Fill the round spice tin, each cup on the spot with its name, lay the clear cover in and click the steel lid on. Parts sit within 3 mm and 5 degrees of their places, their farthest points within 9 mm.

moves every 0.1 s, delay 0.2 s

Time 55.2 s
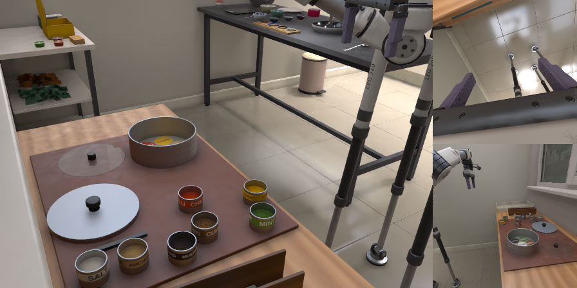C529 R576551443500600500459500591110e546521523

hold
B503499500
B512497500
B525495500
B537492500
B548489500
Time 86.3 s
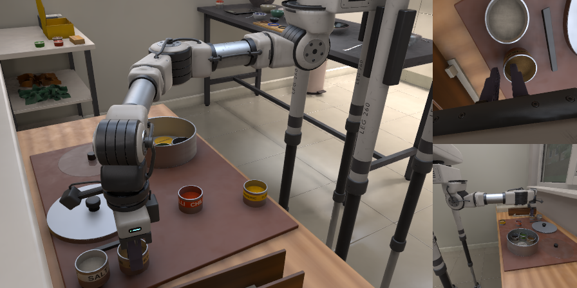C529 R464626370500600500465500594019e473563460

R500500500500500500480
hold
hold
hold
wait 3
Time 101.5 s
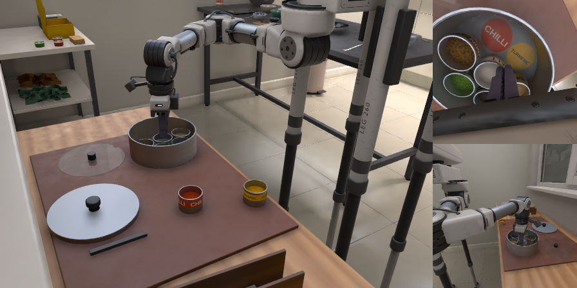C529 R464625486500600499499501600002e502566569

hold
R500495500
R500487500
R504477495
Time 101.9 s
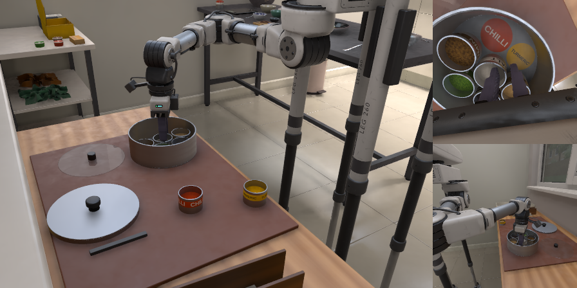C529 R464625486500600500499500600020e502566568

R511469487
R521471476
R530481466e479490481
R535492459e473495475
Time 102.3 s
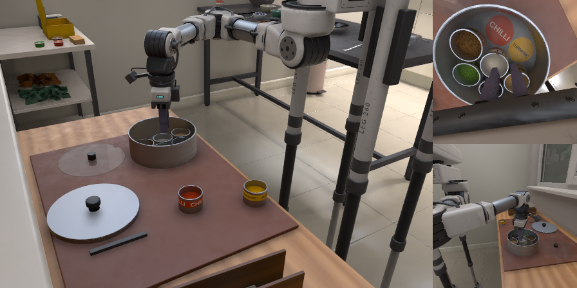C529 R466616484500600500499500600020e501561568

R536498457e470497470
R537500457e469496466
R537500457e468496460
R537500457
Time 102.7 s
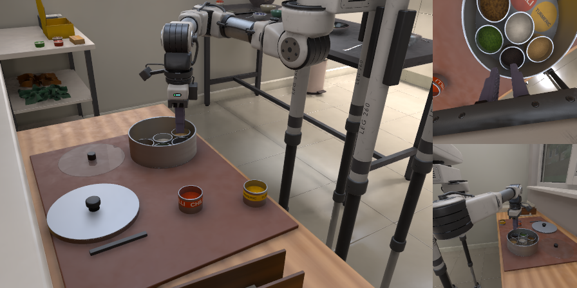C529 R479611468500600500499500600020e490558558

R537500456
R537500457
R537500457
R537500457
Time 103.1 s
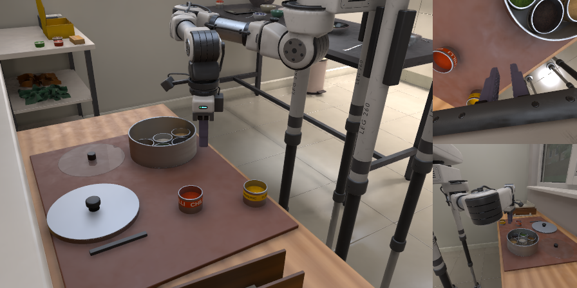C529 R494611450500600500499500600020e477555539

R537501456
R536503457e489499434
R535507460e494502437
R528512468e498506449
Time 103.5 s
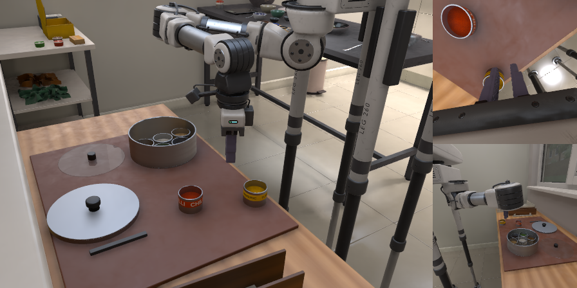C529 R510611432500600501500499600020e468552512

R517516480
R507514490
R502508497
hold
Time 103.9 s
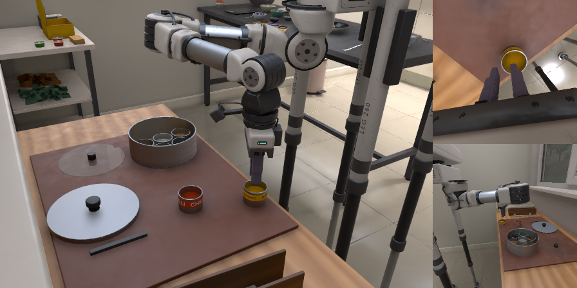C529 R521616419500600501499499600020e466554491

hold
hold
R500505500
R500511500
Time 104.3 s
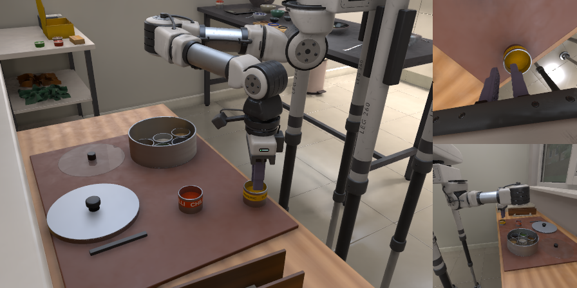C529 R522618418500600500499500600020e466555490

R500514500
R500515500
R501512500
R500509500
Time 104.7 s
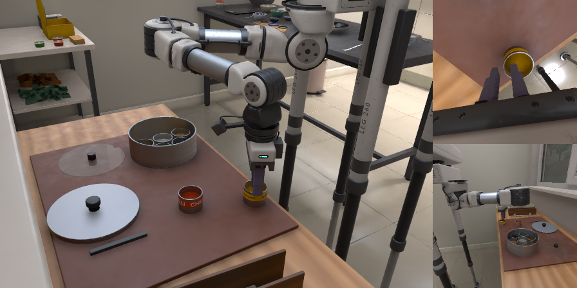C529 R522622418500600500499500600020e466557490

R500505500
hold
hold
R500500500500500500480
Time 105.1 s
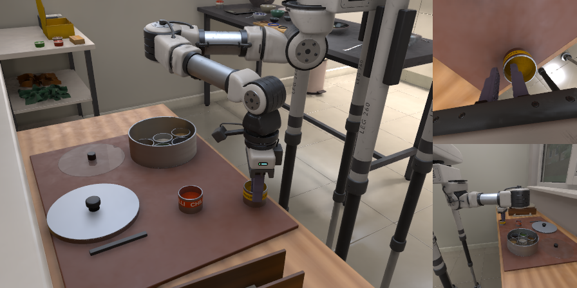C529 R522626418500600500499500600020e466559489

hold
hold
hold
hold
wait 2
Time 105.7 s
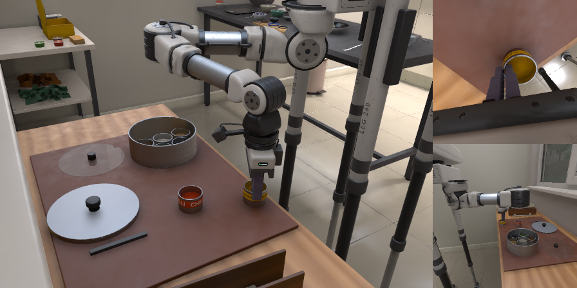C529 R522626418500600500499500600003e466559489

hold
R500491500
R499480501
R497466504500502500500
R493457508500505500500
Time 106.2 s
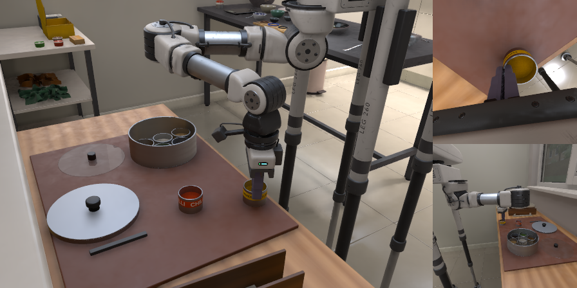C529 R522625418501600500499500600002e466558489

R485456517500508500500
R476464528500511500500
R468478536500513500500
R464490540501514500500e508503563
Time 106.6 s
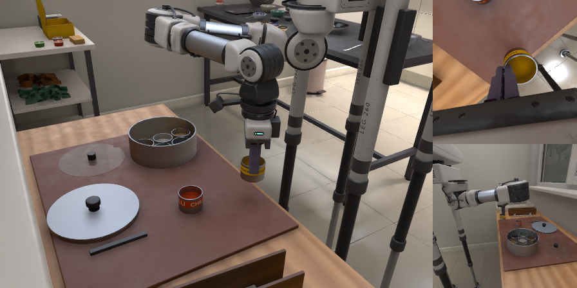C529 R519609422500600500506500600002e467550496

R462497542501514500500
R462500543501514500500
R462500543500514500500
R462500542500514501500
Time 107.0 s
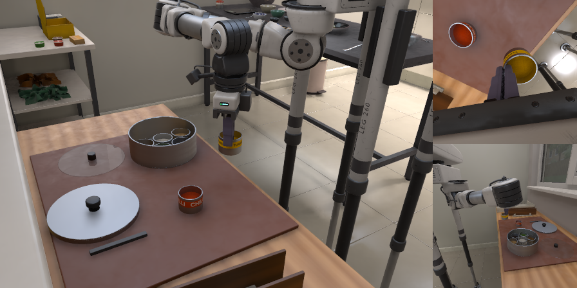C529 R505602438501600500525500597002e470550522

R462500542501514501500
R462500542501514500500
R462500543500514500500
R462500543500514500500
